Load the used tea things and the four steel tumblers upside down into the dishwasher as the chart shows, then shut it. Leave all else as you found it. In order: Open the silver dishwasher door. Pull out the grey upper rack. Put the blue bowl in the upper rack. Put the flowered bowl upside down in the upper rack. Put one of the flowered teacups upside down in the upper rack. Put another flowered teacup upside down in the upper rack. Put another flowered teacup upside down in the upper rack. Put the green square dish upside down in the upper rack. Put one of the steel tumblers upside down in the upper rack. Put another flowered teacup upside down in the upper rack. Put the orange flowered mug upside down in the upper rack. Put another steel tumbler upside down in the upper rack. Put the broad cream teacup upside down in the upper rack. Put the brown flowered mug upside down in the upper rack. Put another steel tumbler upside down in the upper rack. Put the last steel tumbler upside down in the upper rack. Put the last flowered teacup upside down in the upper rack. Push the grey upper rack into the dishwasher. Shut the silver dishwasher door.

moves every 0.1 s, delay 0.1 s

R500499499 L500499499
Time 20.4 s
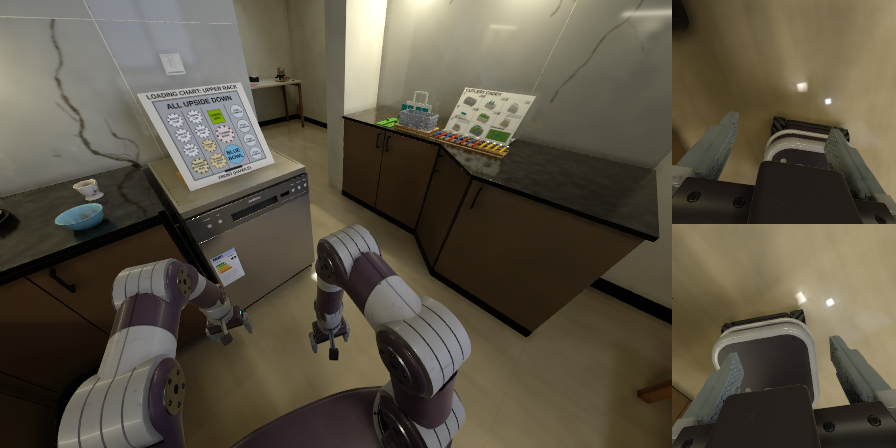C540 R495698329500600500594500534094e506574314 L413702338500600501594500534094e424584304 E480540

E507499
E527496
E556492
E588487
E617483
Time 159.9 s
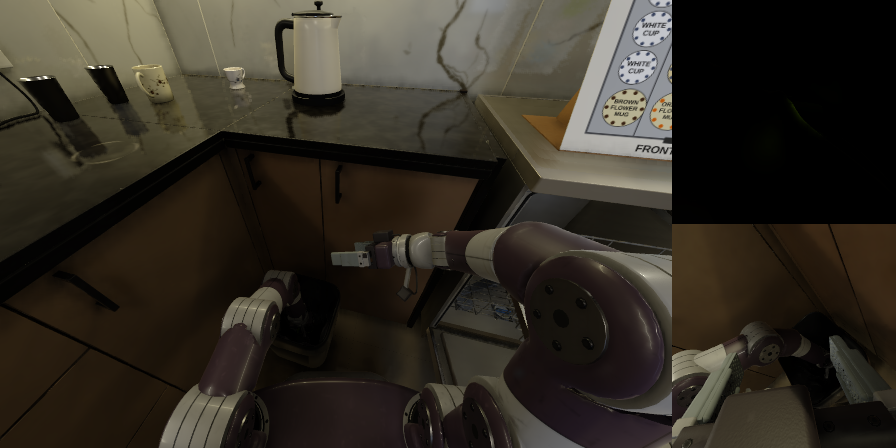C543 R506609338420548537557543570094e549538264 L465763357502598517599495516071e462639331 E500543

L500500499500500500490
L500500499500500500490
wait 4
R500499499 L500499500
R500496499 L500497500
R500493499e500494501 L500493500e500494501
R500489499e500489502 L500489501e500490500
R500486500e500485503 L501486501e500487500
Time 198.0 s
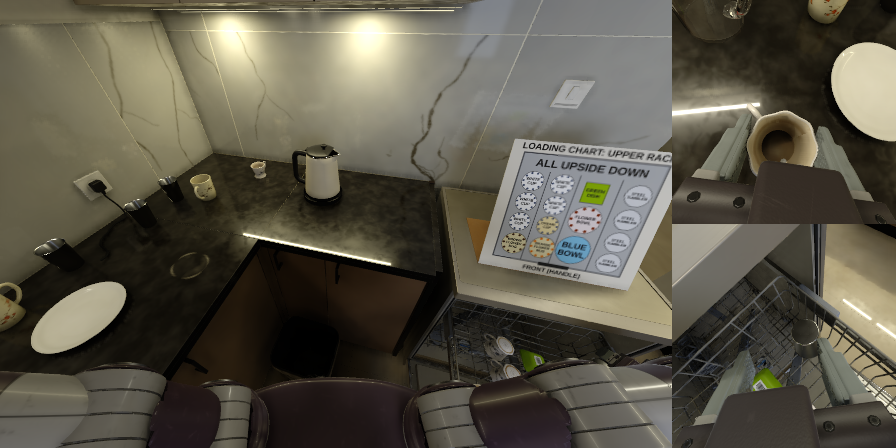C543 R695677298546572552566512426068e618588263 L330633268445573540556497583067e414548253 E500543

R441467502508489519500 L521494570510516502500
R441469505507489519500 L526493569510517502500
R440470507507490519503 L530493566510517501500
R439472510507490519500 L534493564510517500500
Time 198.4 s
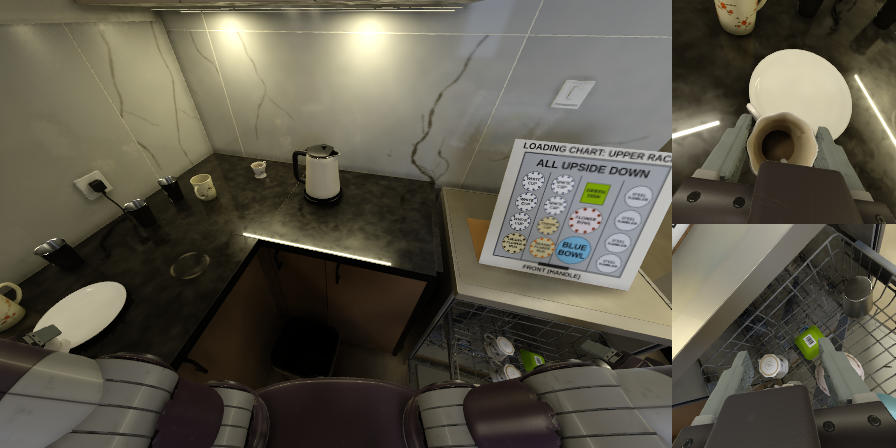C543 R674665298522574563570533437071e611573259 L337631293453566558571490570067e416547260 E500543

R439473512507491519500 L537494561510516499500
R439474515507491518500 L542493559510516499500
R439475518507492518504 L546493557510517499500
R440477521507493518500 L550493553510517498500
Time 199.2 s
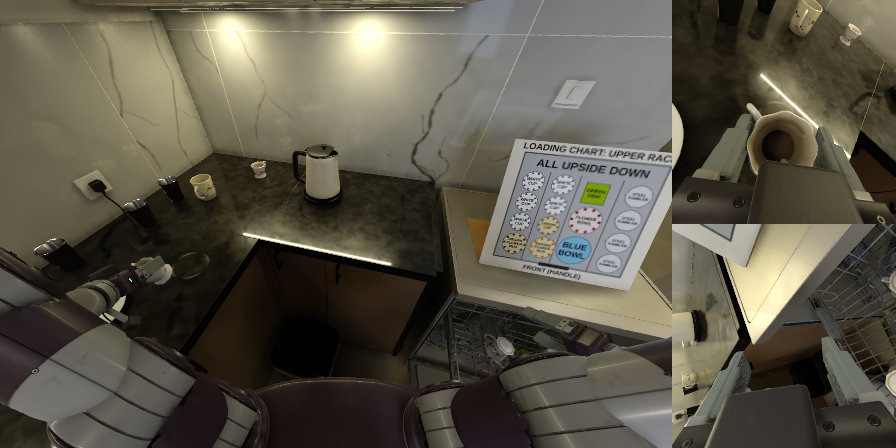C543 R625645310473560576554574461078e596557263 L372626341489547587593474526067e421548273 E500543

R442483528507494516500 L565492533510518494500
R443483529507494516500 L567492528510518493500
R444484528506494516500 L568492524510517493500
R445485527506494516500 L570491518509517492500
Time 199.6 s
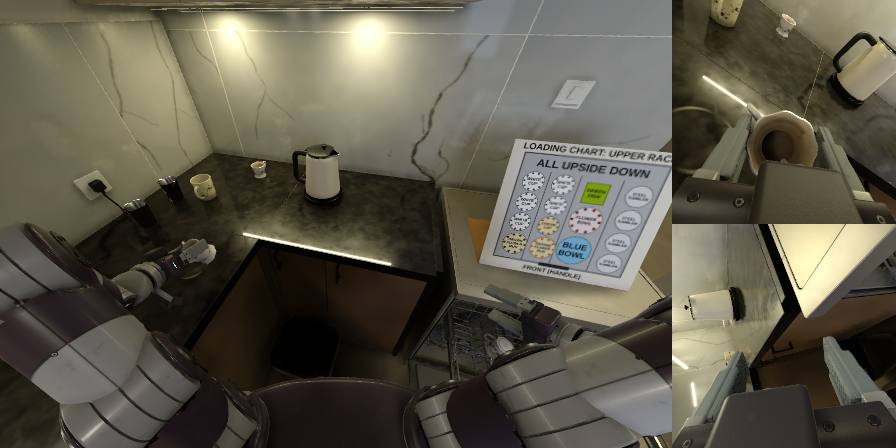C543 R601638322456544578540588473081e591554269 L399624356513535593594465499067e424549280 E500543

R444486527507493516503 L571491514509518491500
R444486526506493516500e489506524 L571491508509519491500e504504512
R443486526506493516500 L572491503508519490500e510505520
R442486523505493516500 L572490497508518489500
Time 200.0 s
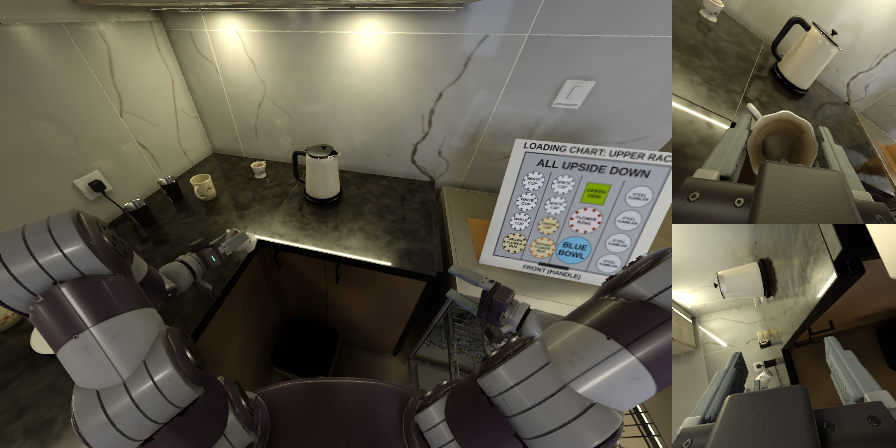C543 R577632334441526576521596483084e586555278 L428621364539520590586457473067e428550287 E500543

R442487520505492517500 L573490492507518488500
R440487515504491518500 L572491486506519488500
R440487510504489518500 L570490481506520487500
R438487502503488518500 L568489475505520486500
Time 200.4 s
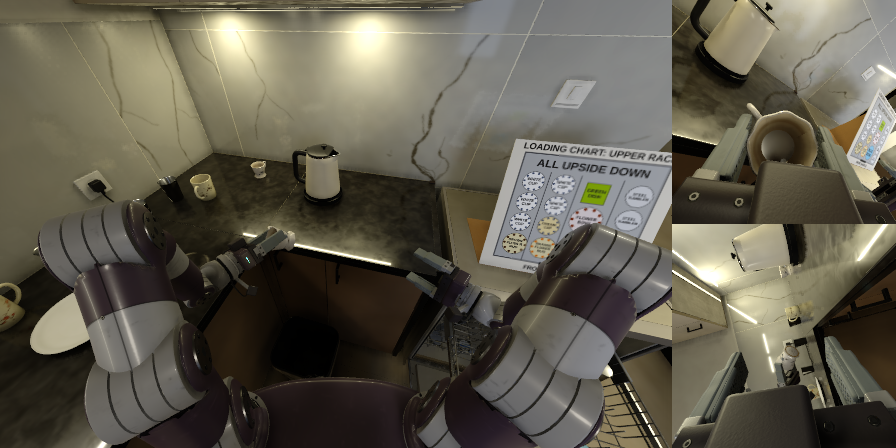C543 R550626344427504569497600491084e580558291 L461617362565502576566448446067e435552294 E500543

R439488494501487518500 L564489470504519486500
R446489483500487515500 L557491467503518486500
R455492477500488512500 L548491468502516487500
R473495483500492507500 L529494479502511492500
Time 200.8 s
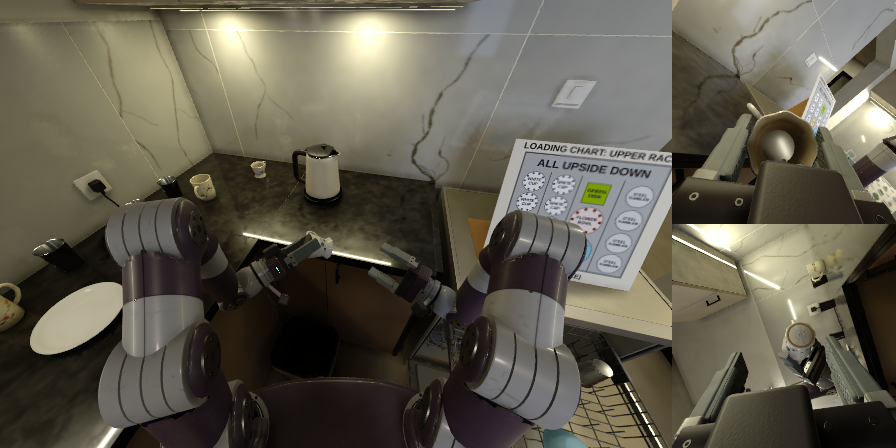C543 R525622342418484555474596489084e570563303 L488614351581484557538441429067e444556302 E500543

R489498492
hold
hold
hold
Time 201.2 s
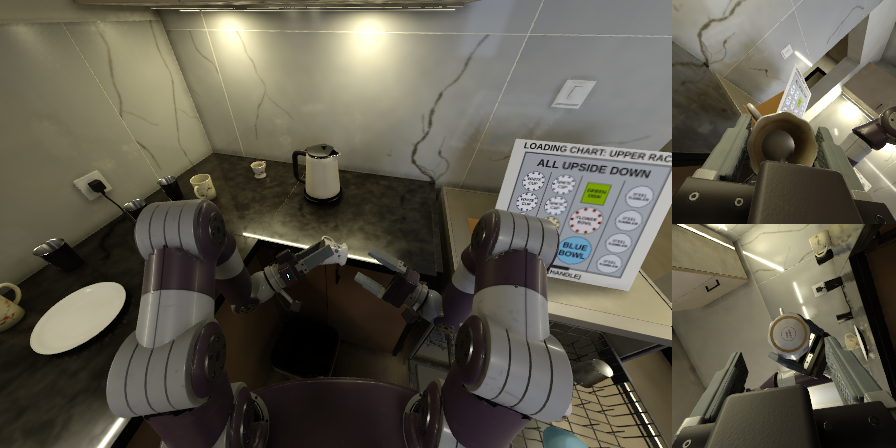C543 R518621338415479549469594487084e566565306 L496612346585478548527440425067e447558304 E500543

hold
L501498498
R500500498 L502497497
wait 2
R500499499
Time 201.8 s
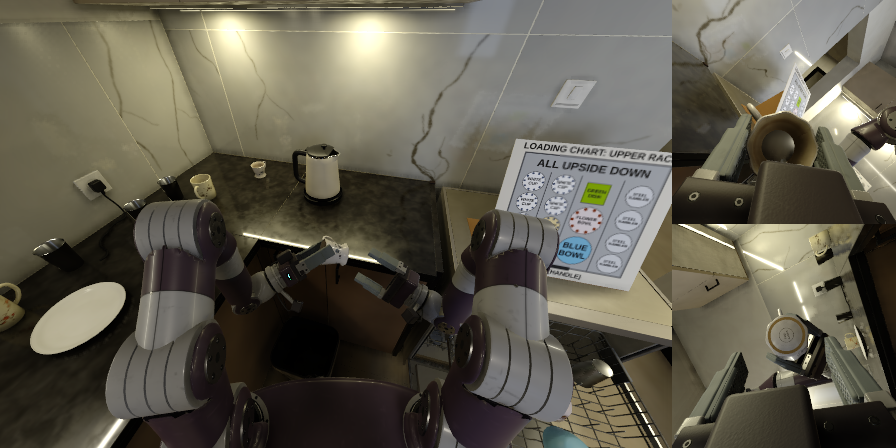C543 R518621338415479549469594487084e567565306 L496612345585478548527440425067e448558304 E500543

hold
R497499501
R485498508
R474497514
R470495516
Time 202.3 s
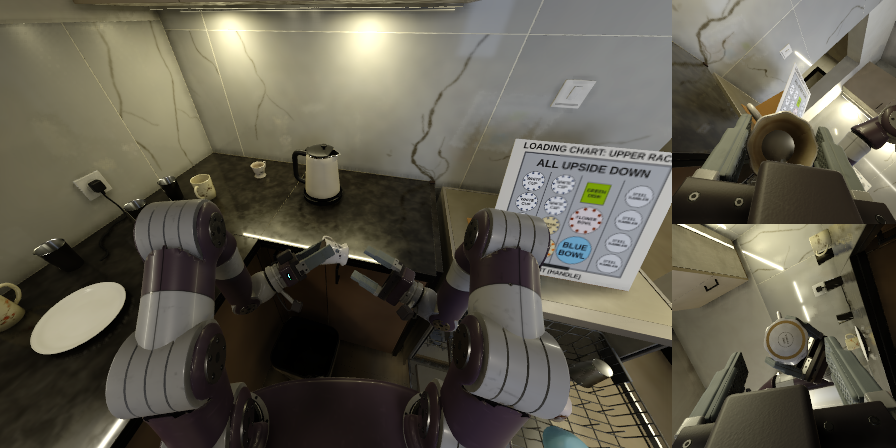C543 R514620341415479548469594487084e564565307 L496612346585478548527440425067e448558304 E500543

R473494514
R479494511
R485496507
R492497504
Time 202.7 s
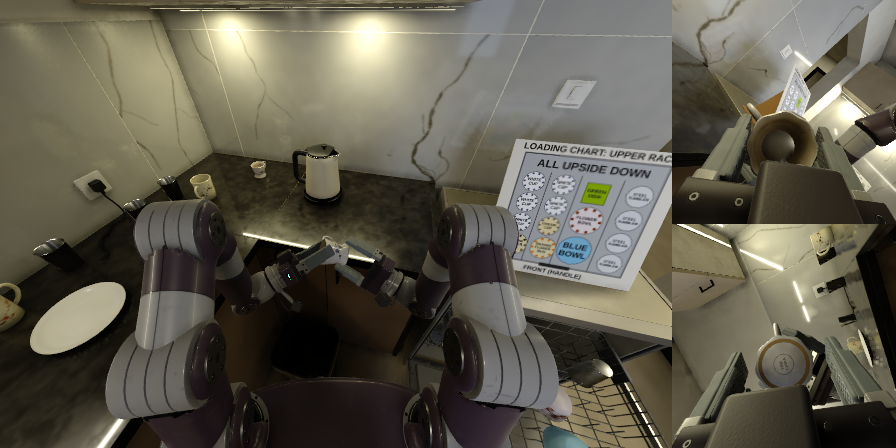C543 R504618346415479548469594488084e554564309 L496612345585478548527440425067e448558304 E500543

hold
R500499499
R500499498500499500460
R500499499500499500460
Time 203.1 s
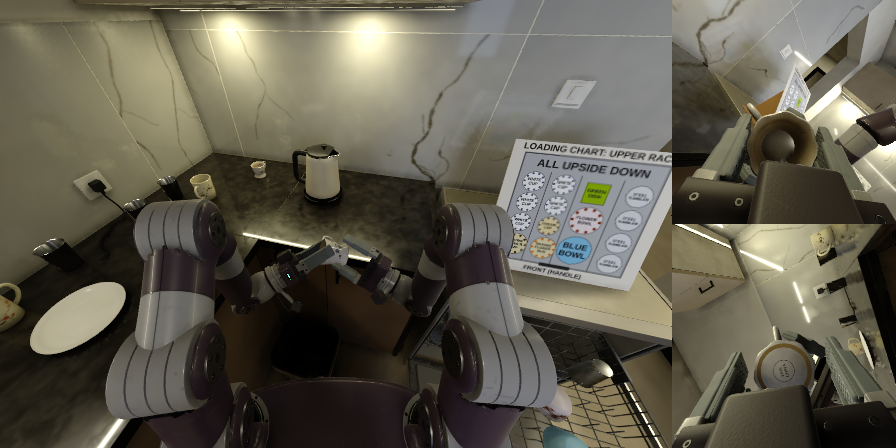C543 R502618347415479549469594487084e552563309 L496612345585478548527440425067e448558304 E500543

R500499499500500500460
R500500499500500500460
R500500499500500500490
R500500499500500500490 L500498499500500499500
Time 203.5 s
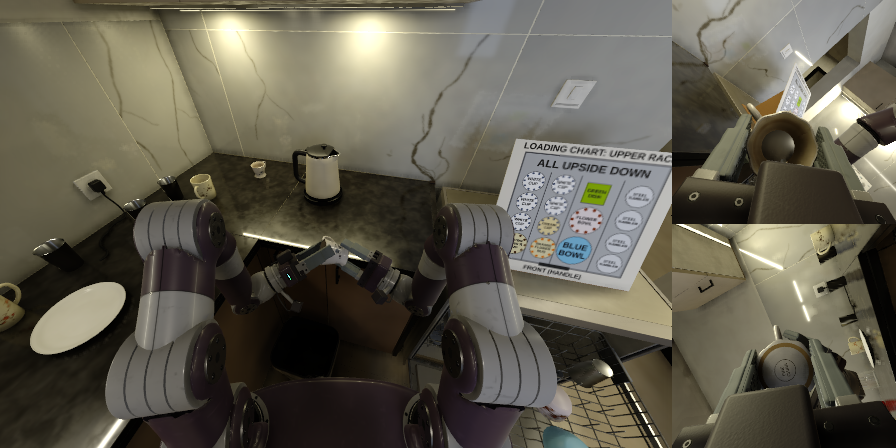C543 R502618347415479548469594487053e552563309 L496612345585478548527440425067e448558304 E500543

R500500499500500499490
hold
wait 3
B499501500
B497509502
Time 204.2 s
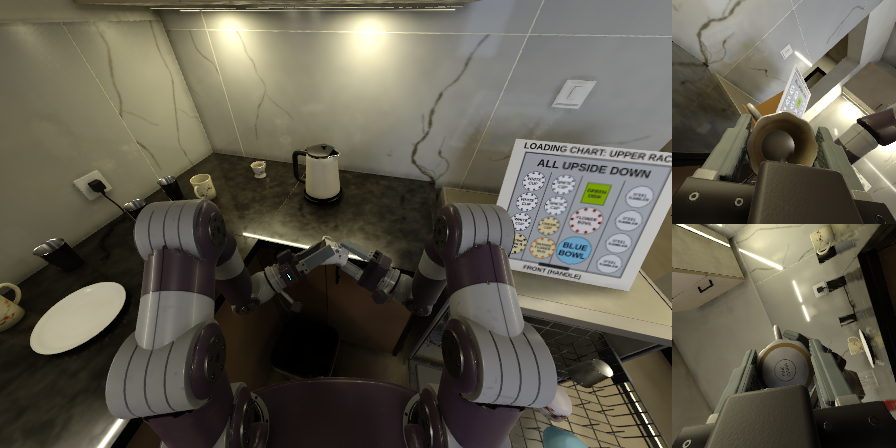C543 R502618347415479548469594487053e552563308 L496612345585478549527439425067e448558304 E500543

B493521504
B490527505
B492522504
B496513502
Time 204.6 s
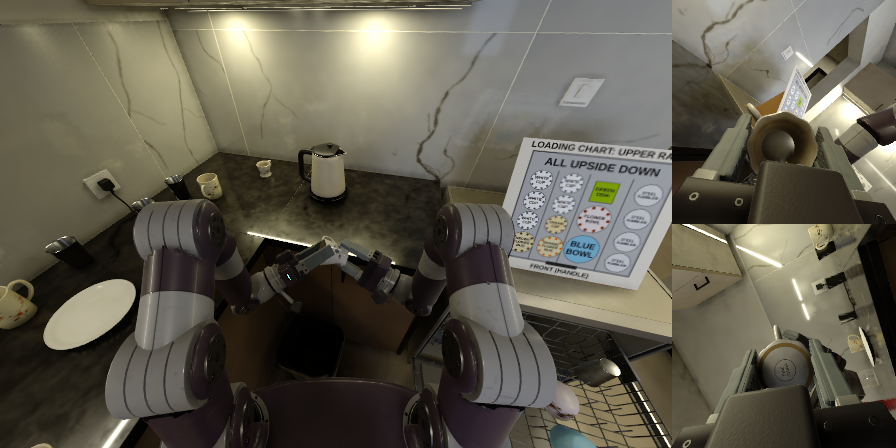C543 R502618347415479548469594487053e551563308 L496612345585478549527439425067e447558303 E500543

B500515500
B502528499
B503541499
B503547499
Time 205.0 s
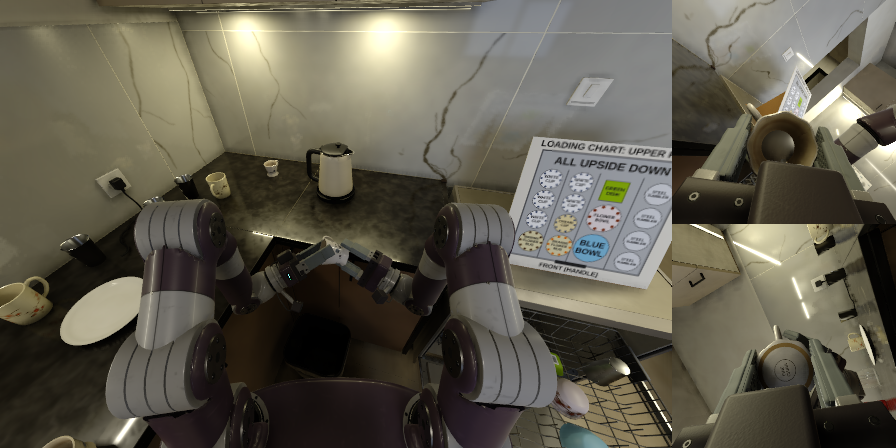C543 R501618347415478548468594487053e548563308 L495612345585479549528440425067e445558304 E500543

R495500498500501499500 B502544499
B501532499
B501515499
hold
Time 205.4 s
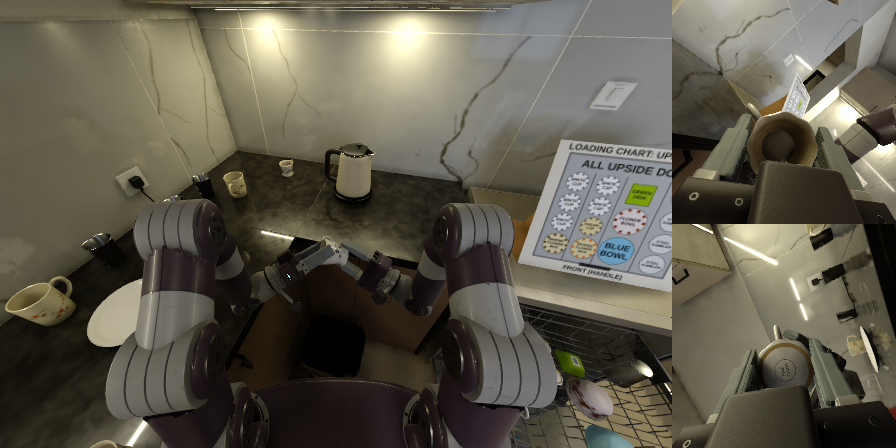C543 R503618347415479548470594487053e554563308 L497612345585477548526439425067e450558304 E500543

R505500500500500500500
hold
R497500499
hold
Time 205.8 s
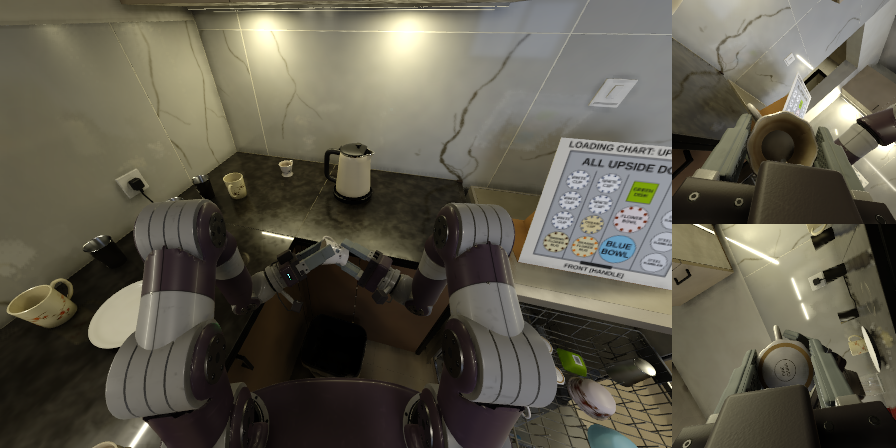C543 R502618347415479548469594487053e551563308 L496612345585478549527439425067e447558304 E500543

hold
hold
R500499499500500500500 L501499499500500500527
R500499499 L500499499
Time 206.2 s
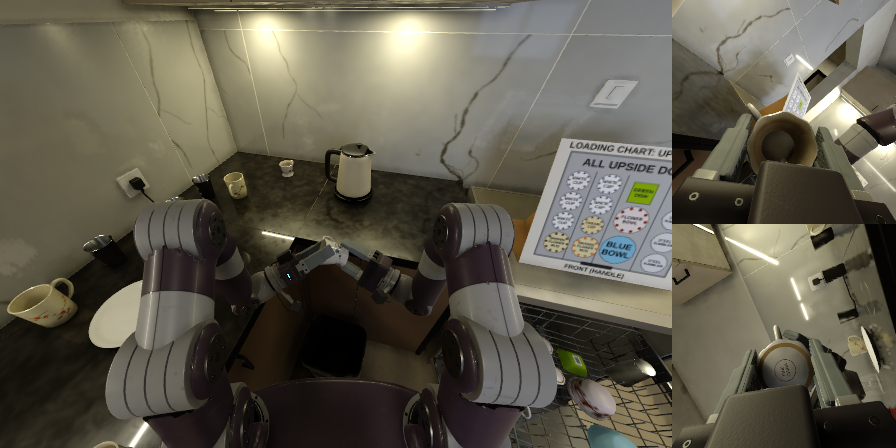C543 R502618347415479548469594487053e552563308 L496612345585478548527439425067e448558304 E500543

hold
hold
R503500498501500500500 L497500497
R520508494503501498500 L480504488
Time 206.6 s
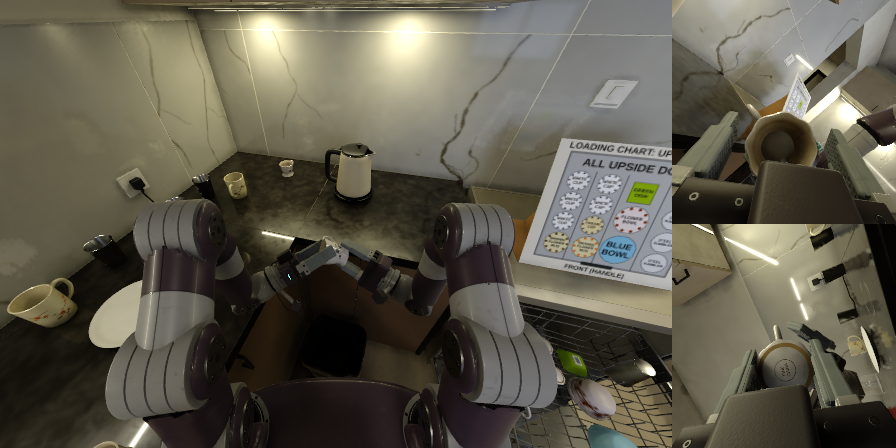C543 R502618347415479548469594487053e552563308 L496612345585478548527439425094e448558304 E500543

R539518491506503495500 L462509481500499501500
R551529494509506491500 L449510491498495504500
R554535498511508487500 L444508508497490508500
R557537497511508484500 L442505525495486512500
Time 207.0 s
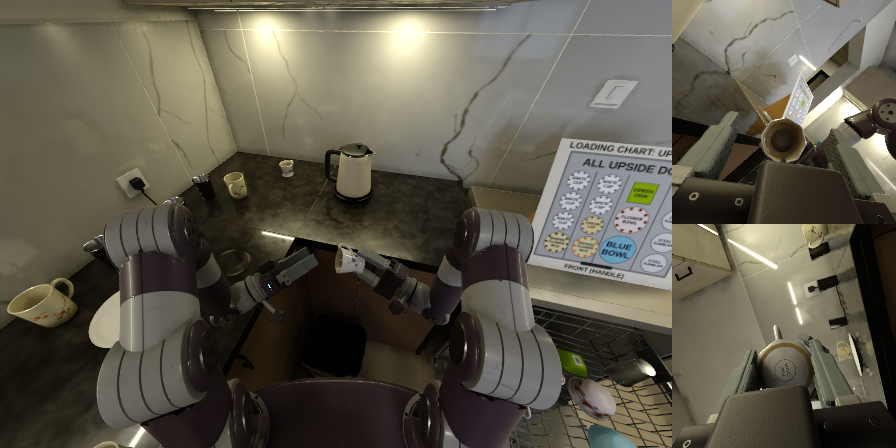C543 R516625345416481550476597496053e564568310 L482615341583481552531439427094e437559301 E500543

R560536494509507482500 L441503534493483514500
R560533492507506482500 L440501534492482514500
R560532491505505482500 L437501531491481514500
R561532490504505481500 L433501526491481514500
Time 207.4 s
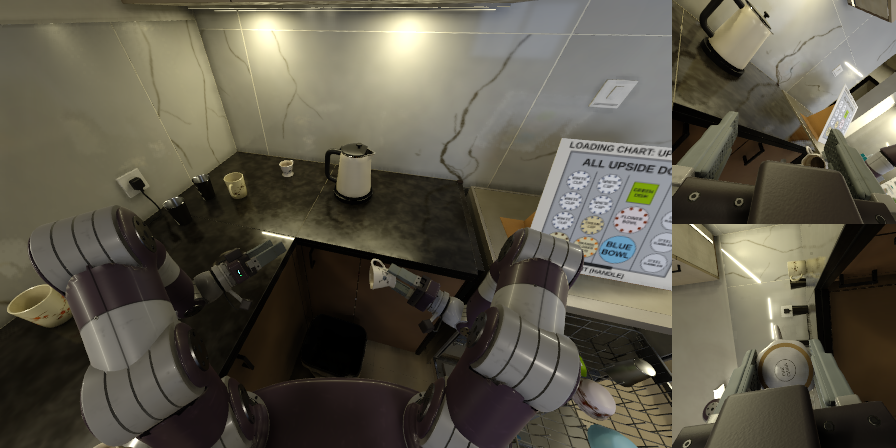C543 R541640343418494557500599511053e585576304 L457617353572500569556441442094e429553292 E500543

R561530490503504480500 L431501520491482513500
R562530490502503480500 L430501514491482512500
R563530490501502479500 L429501509490482511500
R564529490501502479500 L428501503490483511500
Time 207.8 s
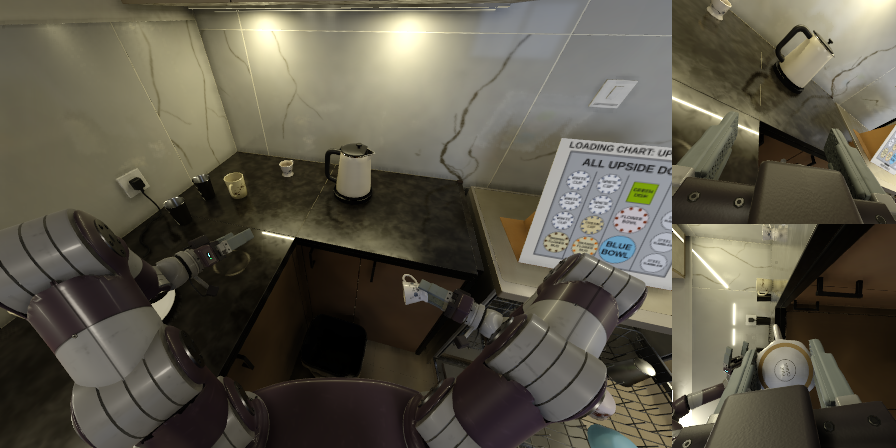C543 R567654339422512561527595516053e600580294 L429618362551521583578448466094e427549285 E500543

R564528489501501478500 L427500498490483511500
R563528489500501478500 L427500493490483510500
R562527490500501479500 L429500489489484509500
R560526489500501479500 L429501484489484509500
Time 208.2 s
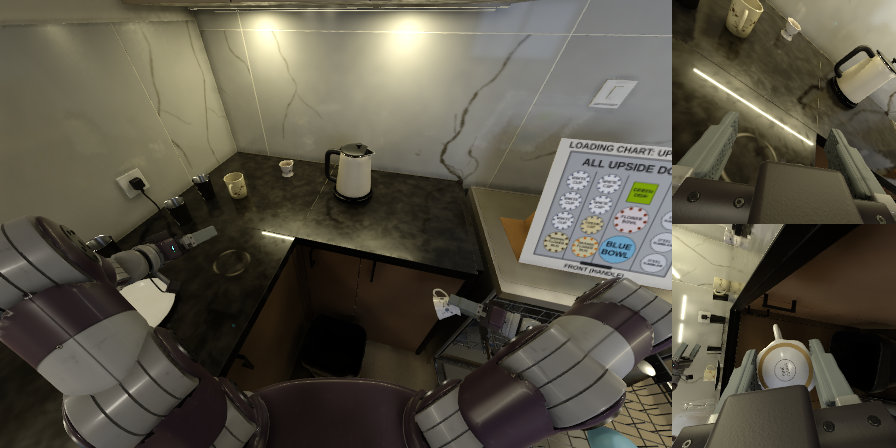C543 R593666335430534562554582517053e609584286 L400618362527539588590457492094e423548281 E500543

R559525489499500479500 L430500480489484509500
R557524488499500479500 L432500475490484508500
R557523488499500479500 L433500471489484507500
R556523487499501480500 L435500467489485507500
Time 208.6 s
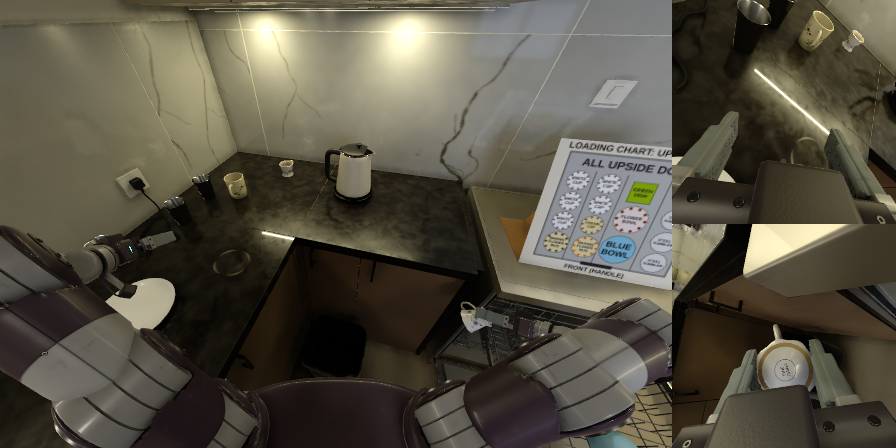C543 R618676331442553562575563517053e615590281 L372618354503554584593468517094e419548277 E500543

R555522486499501480500 L437500464489485507500
R555522484499501480500 L440500460489485506500
R554522484499500480500 L442500457489486506500
R552528487498501480500 L444500454489486506500
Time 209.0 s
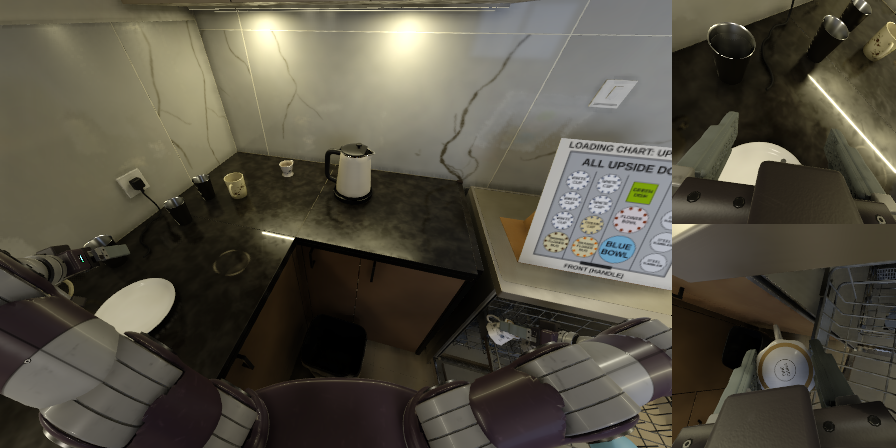C543 R641686325458567562590540517053e620597276 L346619340482566573590481539094e413550274 E500543

R546534494498501481500 L446500452489486505500
R526537507499501487500 L450501453489486505500
R507537519499501492500 L454505457490487504500
R495533523 L463515479493491503500
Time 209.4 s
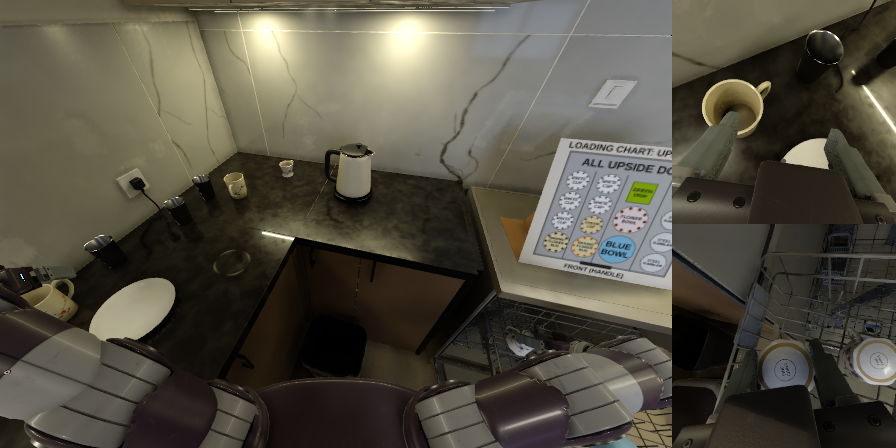C543 R658699323475576560597519517053e623610276 L324619320465574557582494558094e406553270 E500543

R493527521 L472524499
R495515513 L484519506498498501500
R498505505
R500500500
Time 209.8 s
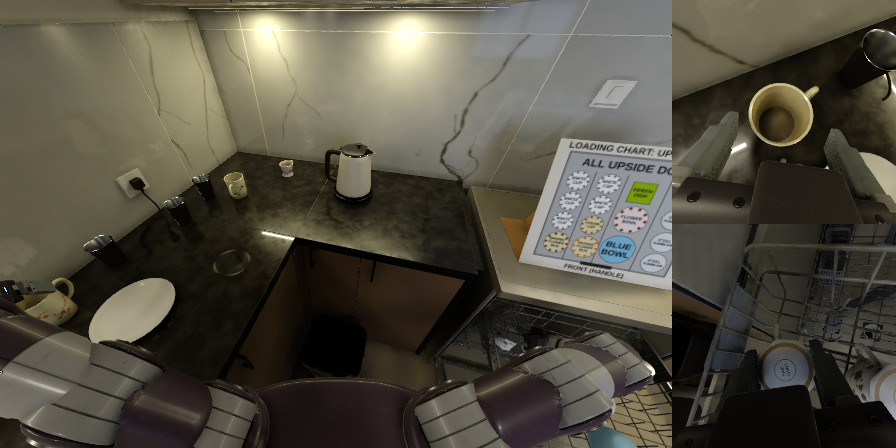C543 R657710331478577560597516516053e622619280 L313626316459577549577500564094e399560271 E500543

hold
hold
R499501500501500500500
R499503501502500500500
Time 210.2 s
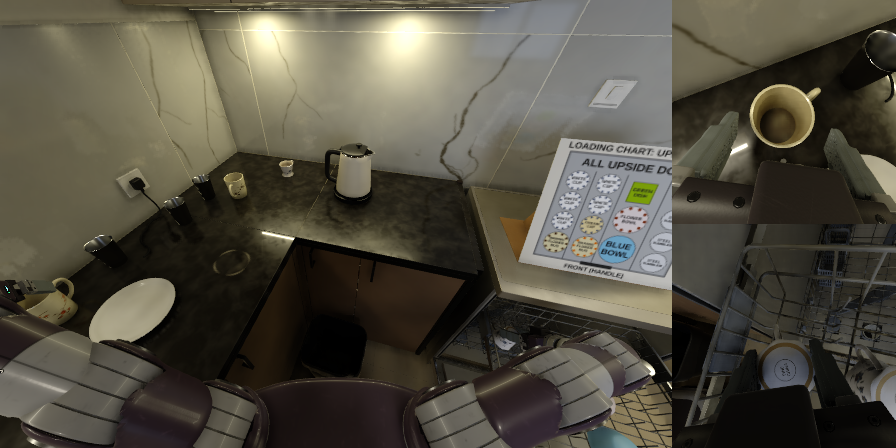C543 R657711331478577560598516515053e622619281 L312626316459577549577500564094e399560272 E500543

R499505501503501500500
R500505500
R500504499
R500504500
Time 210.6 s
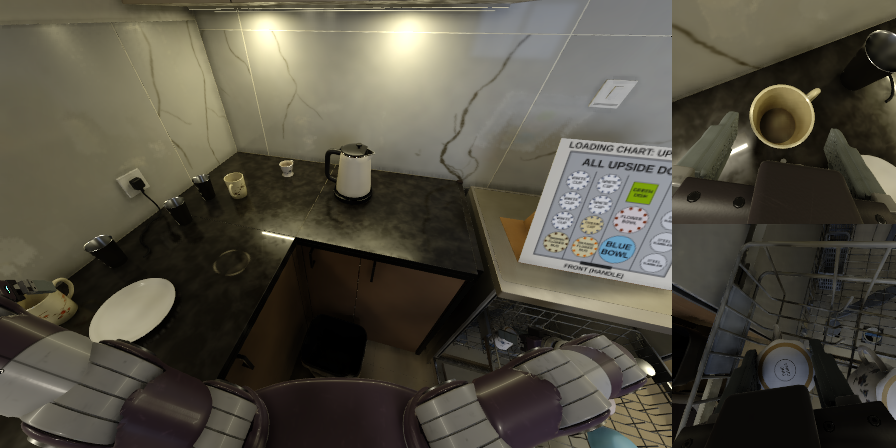C543 R656713332479575562598515515053e622621280 L312626316459577549577500564094e399560272 E500543

R499505500
R499505500
R500505500
R500505500
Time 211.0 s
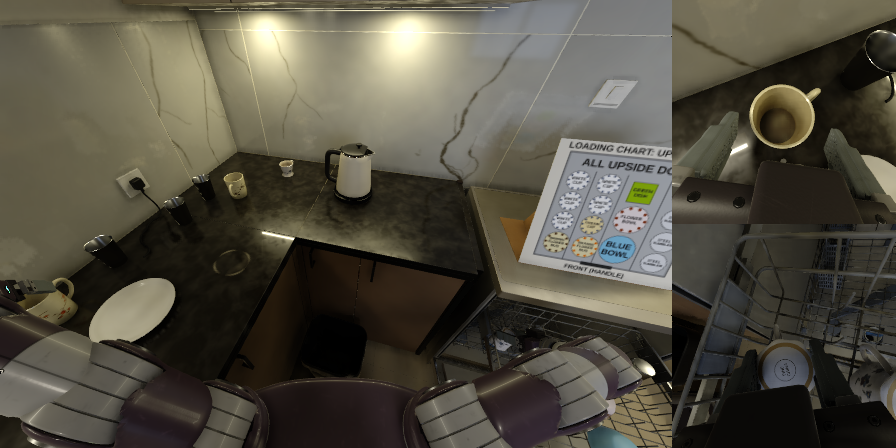C543 R656715332479575562598515515053e622623280 L312626316459577549577500564094e399560272 E500543

R500505499
R500499500
hold
hold
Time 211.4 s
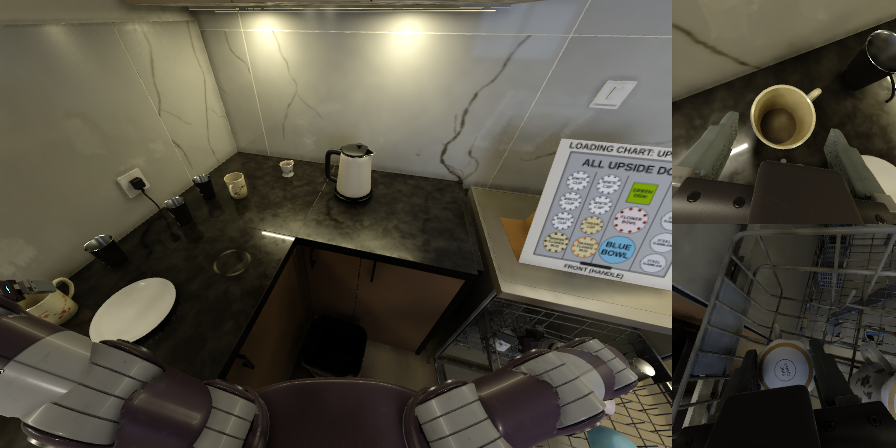C543 R657716332479575562598515515053e622625280 L312626316459577549577500564094e399560272 E500543

R499499499
hold
hold
R500499500500500500516
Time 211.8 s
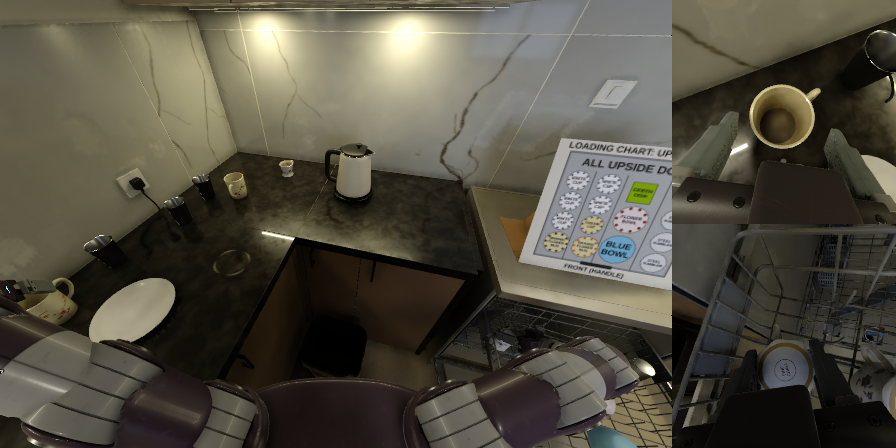C543 R656716332479575562598515515053e622624280 L312626316458577549577500564094e399560272 E500543

hold
hold
R500500499
R501498498 L498502501
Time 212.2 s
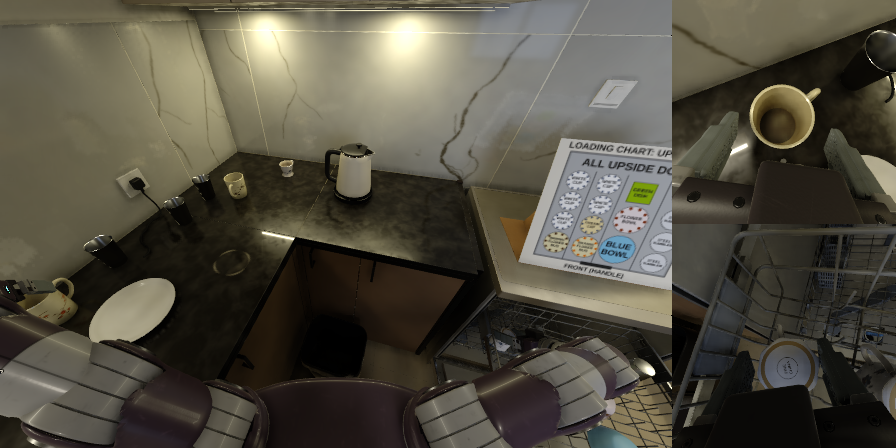C543 R656716332479575562598515515069e622624280 L312626316459577549577500564094e399560272 E500543

R502493495 L492512507
R503487491 L487521513
R503481487 L485525516
R505477485 L486523514
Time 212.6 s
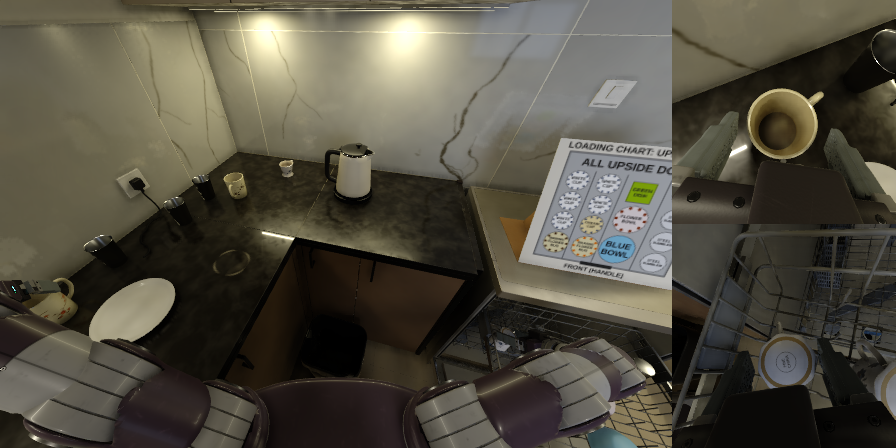C543 R657714330479575562598515515069e622622279 L309631319459577549577500564094e396564273 E500543

R505475485 L490518511
R505477487 L493512508501500501460
R503486492 L496506505501500501460
L498502501500500500460
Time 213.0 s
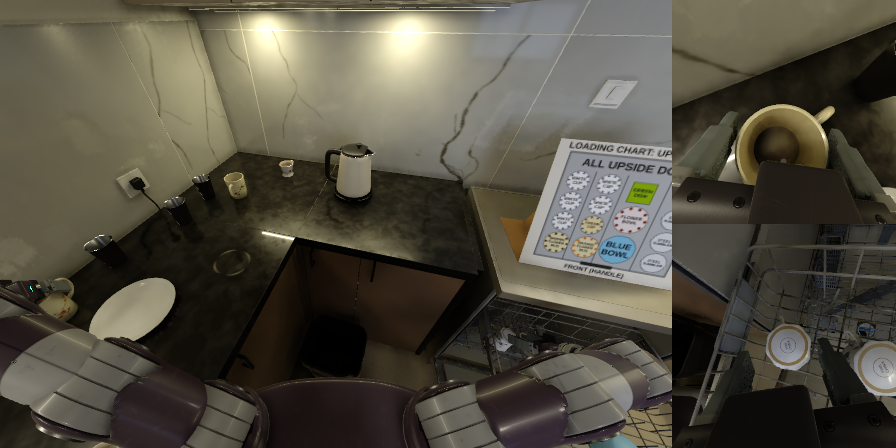C543 R659704324479575562598515515069e623613275 L305639324459577549577500564092e391571277 E500543

L500501500500500500490
R500499500 L500501500500500500490
L500501500500500500490
hold
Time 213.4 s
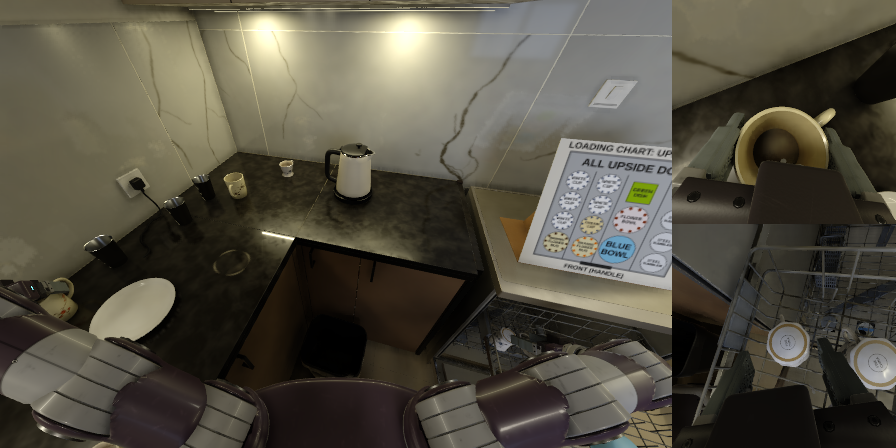C543 R659703323479575562598515515069e623612275 L305639325459576550577500564082e390572277 E500543

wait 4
R498497500 L502500499
R492485501501500502500 L513496496
R485473501501499504500 L527490491
R473470501501499506500 L537484488
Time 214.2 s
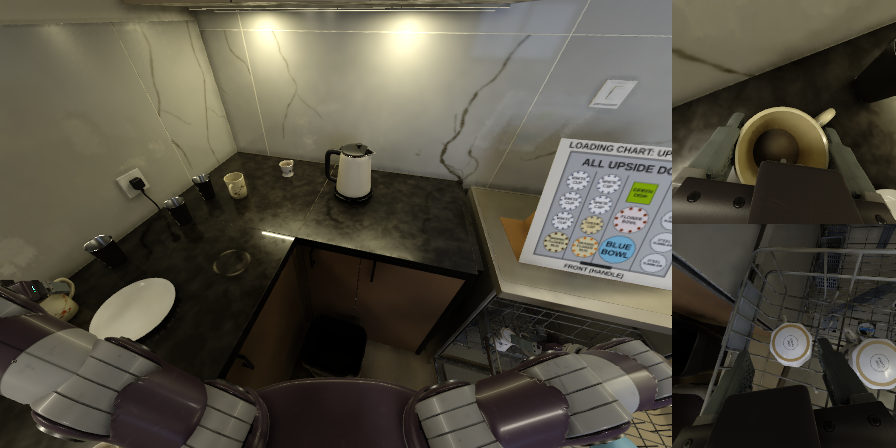C543 R658700323478575563598516515069e623609275 L307639324459576549577500564082e392569276 E500543

R463472502501499509503 L543481486
R456473503502499510500 L546480486
R455473502501498511505 L547481488
R455473502501498511500 L550483499502502497500
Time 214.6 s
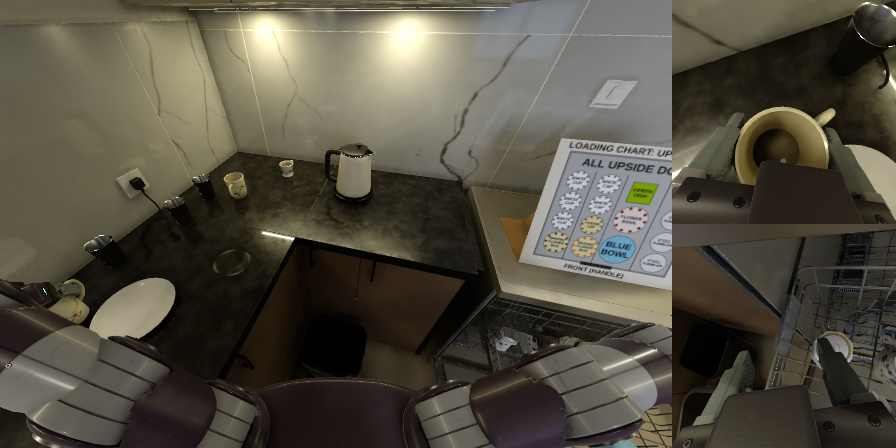C543 R644689324470571564595525516069e619595275 L324632319458576549576501564082e406555272 E500543

R455474503501498512508 L553486512505503495500
R454474504501498512500 L553491527507505492500
R454473504501498512504 L550495538509506490500
R454473504500498512500 L548498543510507489500
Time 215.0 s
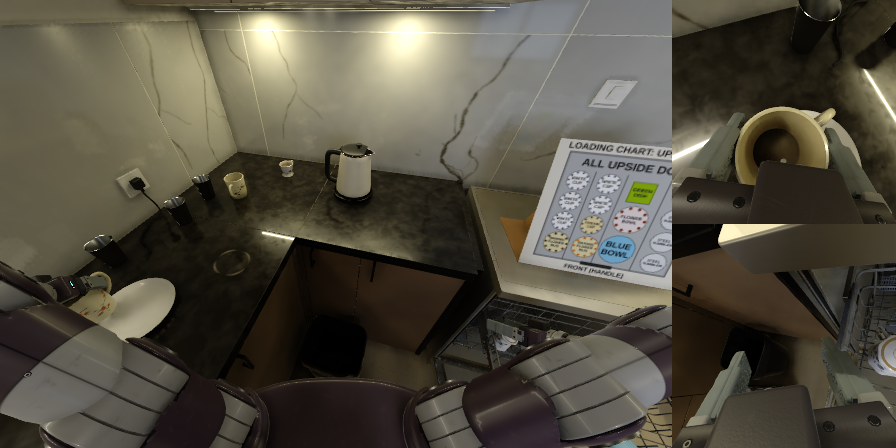C543 R625678325459565564590539518077e612583277 L345627323464575555578492562082e420546271 E500543

R453473505500498512504 L549497542510507488500
R454474506500498512500 L550497539510508488500
R455475506500498513503 L552497536509508488500
R455474506499498513500 L555497535509507487500
